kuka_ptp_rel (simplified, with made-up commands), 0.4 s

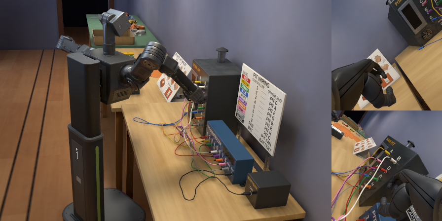R joints 31 139 -70 130 -148 -28 -122, 313 -418 241, 31 14 -94, 85 40 34, 13, tips 14 22 91, 14 58 92, 5 36 63, -8 34 56, -18 33 51. L joints 33 95 -61 136 14 -15 66, 416 253 150, 34 -22 -92, -79 46 -40, 13, tips 14 -22 90, 14 -58 92, 5 -37 62, -8 -34 55, -18 -33 50. Torso joints 740. Base. Camera -1005 -1518 994, 64 65 -42, 73 -68 5

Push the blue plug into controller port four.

R: GRIP(13.0)
L: PTP_REL {A1 2.12, A2 -16.02, A3 -0.19, A4 -2.58, A5 9.34, A6 -9.28, A7 -10.85}
L: GRIP(13.4)
